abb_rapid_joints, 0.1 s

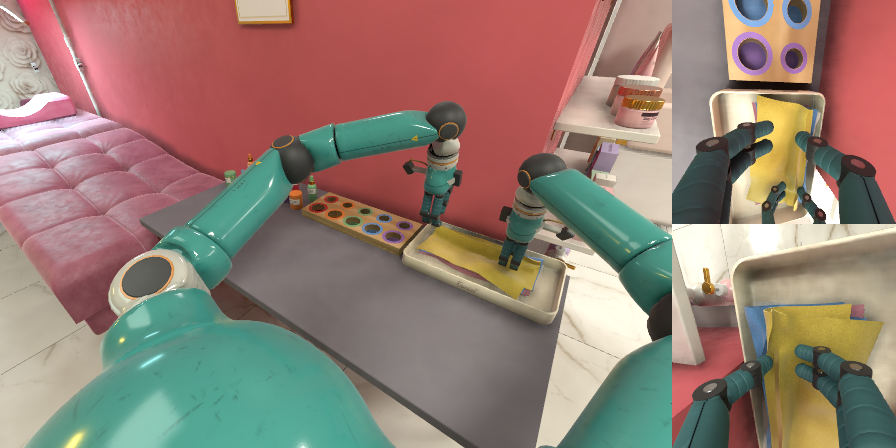R joints 126 52 -71 73 83 -88 -131, 694 -135 44, 28 0 -96, -96 1 -28, 23, tips 0 -21 146, 12 20 147, -12 20 146. L joints 138 42 -74 69 -90 95 57, 651 37 113, 25 0 -97, 97 0 25, 23, tips 0 21 146, 12 -19 147, -12 -20 147. Torso joints 251. Base. Camera 16 -157 503, 65 52 -55, 61 -79 -2
T_ROB_R: MoveAbsJ [125.8,52.3,-70.9,72.7,82.6,-88.5,-131.2], vmax, fine, tool0;
T_ROB_R: g_MoveTo 23.3;
T_ROB_R: Set_thumb [0.0,-20.7,145.6];
T_ROB_R: Set_index [11.5,19.7,146.6];
T_ROB_R: Set_middle [-11.5,19.6,146.4];
T_ROB_L: MoveAbsJ [137.6,42.4,-73.9,69.5,-90.3,94.8,57.2], vmax, fine, tool0;
T_ROB_L: g_MoveTo 23.5;
T_ROB_L: Set_thumb [0.0,21.0,145.6];
T_ROB_L: Set_index [11.5,-19.3,146.5];
T_ROB_L: Set_middle [-11.5,-19.8,146.7];
Set_torso [251.4];
Set_base [0.0,0.0,0.0];

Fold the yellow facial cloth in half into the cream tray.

T_ROB_R: MoveAbsJ [125.6,52.3,-70.9,72.7,82.5,-88.3,-131.2], vmax, fine, tool0;
T_ROB_R: g_MoveTo 13.4;
T_ROB_R: Set_thumb [0.0,-16.3,145.6];
T_ROB_R: Set_index [11.5,15.3,146.5];
T_ROB_R: Set_middle [-11.5,15.3,146.4];
T_ROB_L: g_MoveTo 23.6;
T_ROB_L: Set_thumb [0.0,20.9,145.3];
T_ROB_L: Set_index [11.5,-20.1,146.4];
T_ROB_L: Set_middle [-11.5,-20.2,146.8];
